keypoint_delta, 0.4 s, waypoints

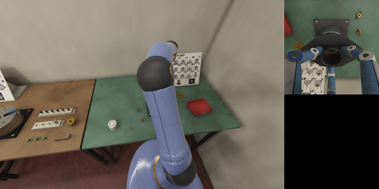R 137 503 521, 0 100 0, -93 0 37, 46, tips 0 -31 146, 27 16 146, -26 15 146. Base. Head -9 49. Camera 1616, 0 75 66, 100 0 0

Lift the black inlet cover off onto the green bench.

R444462510485500504513500493t500521492i476484488m524487488 B500500500
